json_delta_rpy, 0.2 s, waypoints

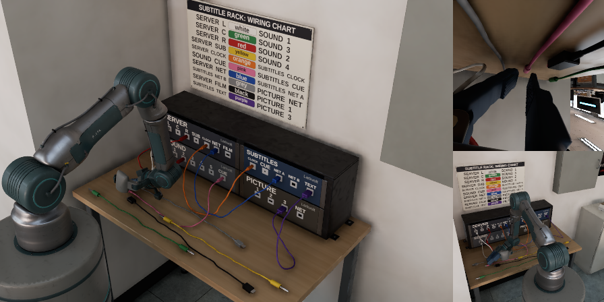R 526 104 31, 11 84 -53, -97 21 14, 20. Base. Camera -738 -980 1170, 76 40 -52, 46 -89 -1

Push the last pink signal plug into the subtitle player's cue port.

{"arm": {"position": {"x": -1.0, "y": 0.8, "z": -12.2}, "rotation": {"roll": 0.1, "pitch": -0.2, "yaw": -0.2}}}
